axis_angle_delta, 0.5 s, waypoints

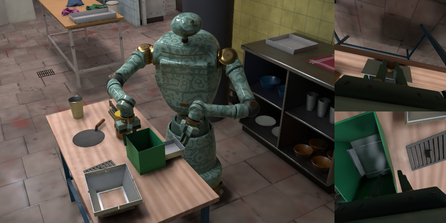R 656 -164 121, 0 0 -100, 66 -75 0, 40. L 508 62 34, 31 -34 -89, 74 67 0, 19. Base. Camera 2004 423 1111, -84 -24 -49, -26 97 -4

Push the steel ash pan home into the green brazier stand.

right position: 0.6 -0.5 -0.1; rotation: 0.00 0.03 1.00 1.8
left position: -0.1 0.0 0.0; rotation: -0.58 -0.59 0.56 0.3; gripper: 0.0
base: 0.0 0.0 0.0
